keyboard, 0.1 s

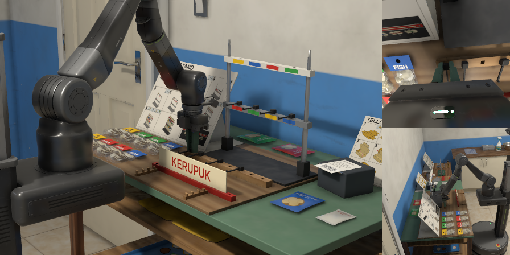R 7 573 1881, 0 100 0, 63 0 -78, 14. Base. Camera 617, 0 26 97, 100 -1 0

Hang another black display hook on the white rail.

> r6 x14
